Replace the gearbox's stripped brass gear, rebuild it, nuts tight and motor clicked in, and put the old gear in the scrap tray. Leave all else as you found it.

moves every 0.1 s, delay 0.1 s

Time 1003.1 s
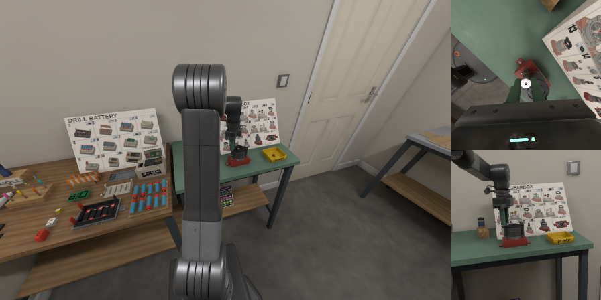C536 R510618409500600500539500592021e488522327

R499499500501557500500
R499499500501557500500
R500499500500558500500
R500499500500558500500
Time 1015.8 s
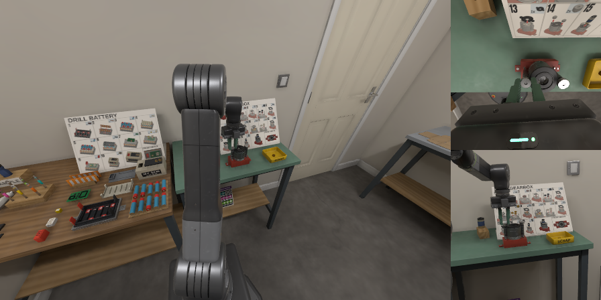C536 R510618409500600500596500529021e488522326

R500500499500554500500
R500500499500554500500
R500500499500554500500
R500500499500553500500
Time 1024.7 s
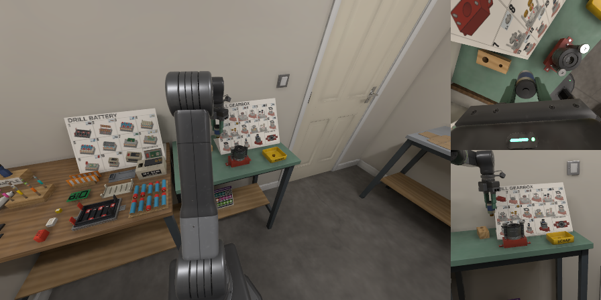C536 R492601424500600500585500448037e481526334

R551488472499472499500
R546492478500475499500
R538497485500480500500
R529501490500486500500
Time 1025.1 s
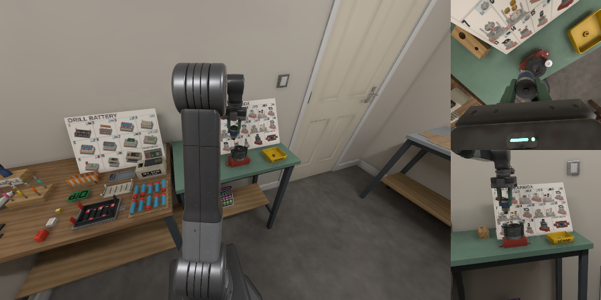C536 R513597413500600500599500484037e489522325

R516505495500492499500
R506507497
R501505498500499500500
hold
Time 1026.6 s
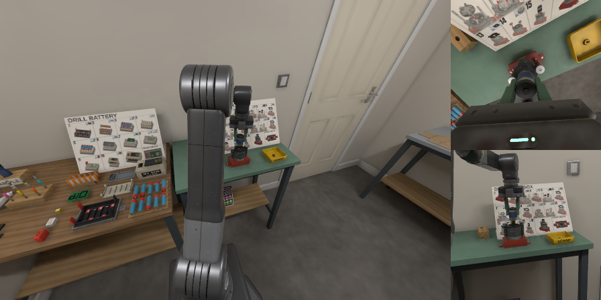C536 R519609411500600500600500495037e492522327

R499507499
R499507499
R499507499
R500506499
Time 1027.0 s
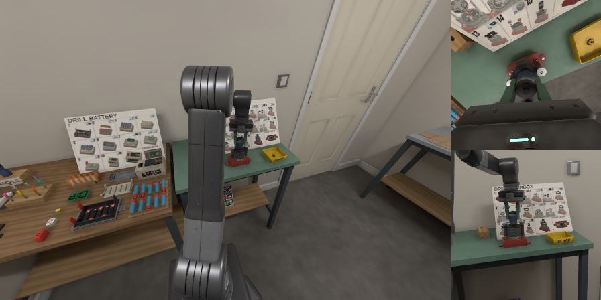C536 R519613411500600500600500495037e492523328

hold
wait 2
R499502499
R499505499
R499508499
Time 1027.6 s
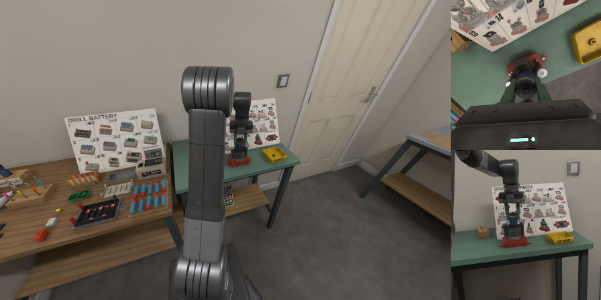C536 R519614411500600500600500495037e492523329

R499511499
R500513499
R500515499
hold
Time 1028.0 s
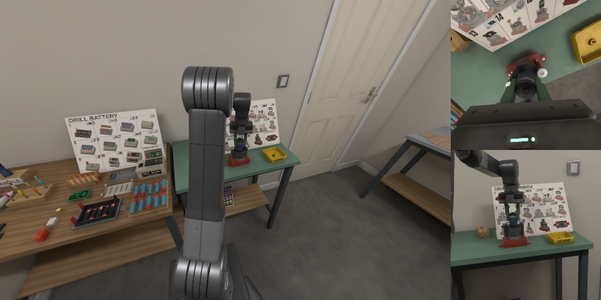C536 R519614412500600501600500495037e492523329

hold
R499510499
R499504499
R499499499
R500495499
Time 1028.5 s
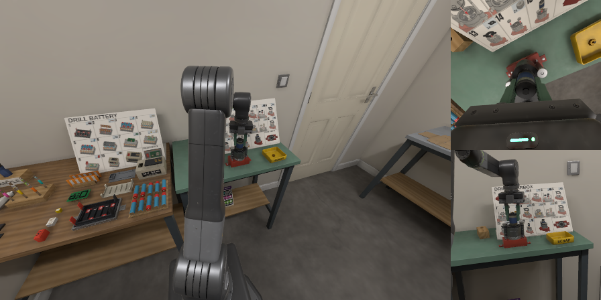C536 R519614411500600501600500495037e492523329

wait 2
R499495498
hold
R499498498
hold
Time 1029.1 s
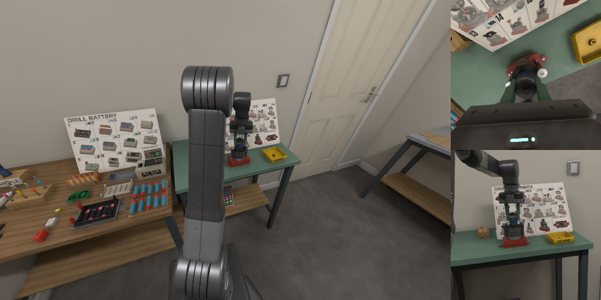C536 R519614411500600500600500495037e492523328

hold
R500498499
R499498499500500500500
hold
hold
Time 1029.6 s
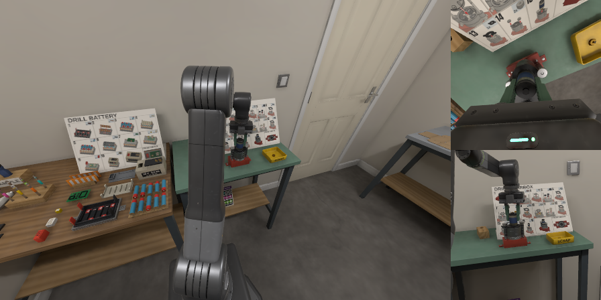C536 R519614411500600501600500495037e492523328

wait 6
R499499499500500500528
hold
hold
hold
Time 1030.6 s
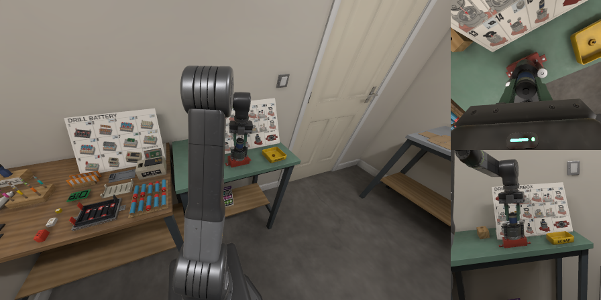C536 R519614411500600501600500495050e492523328

hold
hold
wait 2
R500488498
R500477498499500500500
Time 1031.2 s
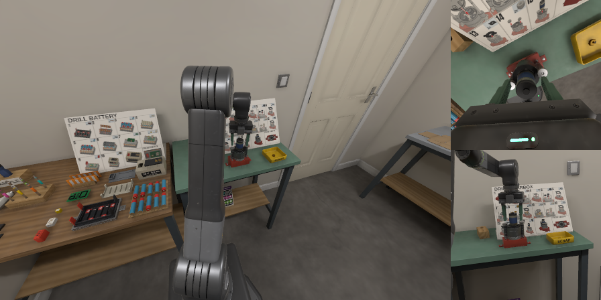C536 R519614411500600501600500495065e492523328

R500470498
R500469498
R502466491
R505465482500500500515
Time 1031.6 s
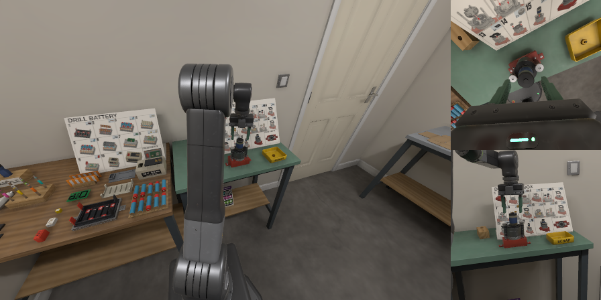C536 R519603411500600500600500495065e492522325

R508468469
R510474460
R510482458
R509488464
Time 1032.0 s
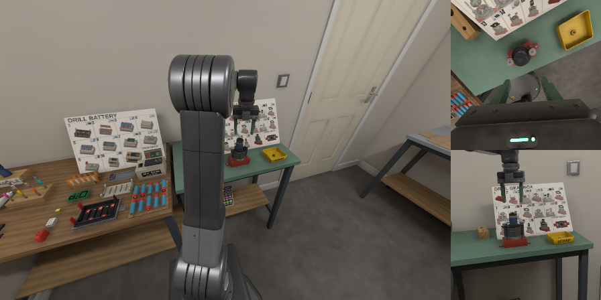C536 R522590399500600500600500495065e491517313

R506493474
R504496482
R502499491
hold
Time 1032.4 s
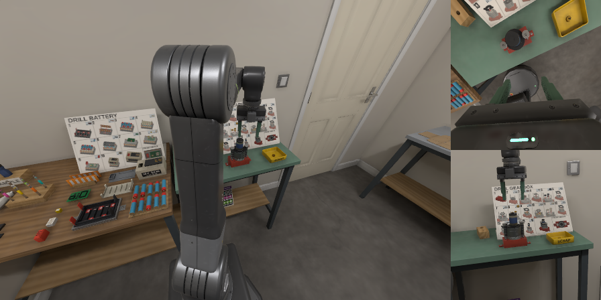C536 R526587388500600500600500495065e491514303

hold
hold
R499499499
hold
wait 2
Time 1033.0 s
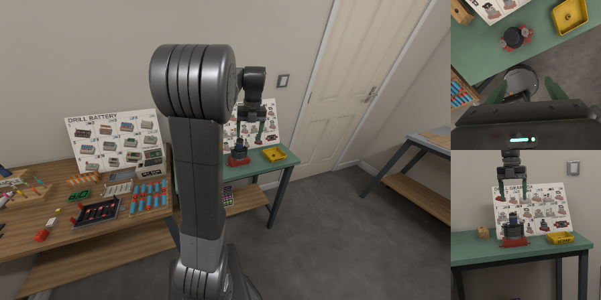C536 R526587387500600500600500495080e491514303

hold
hold
R500500500
hold
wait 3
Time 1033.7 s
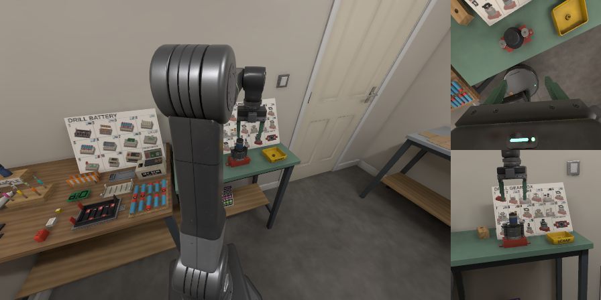C536 R526587387500600500600500495080e491514303

hold
hold
hold
hold
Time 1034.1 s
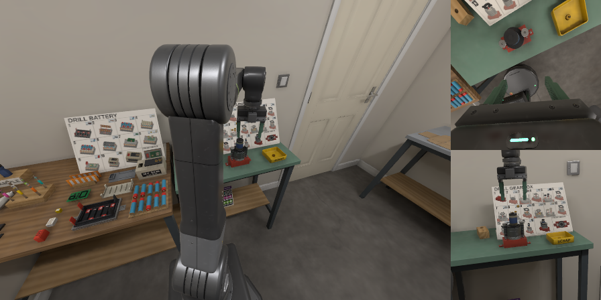C536 R526587387500600500600500495080e491514303

hold
hold
hold
hold
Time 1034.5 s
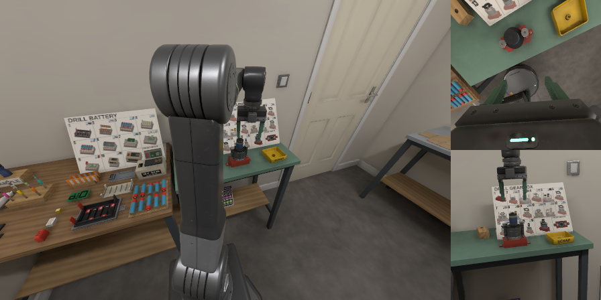C536 R526587387500600500600500495080e491514303

done
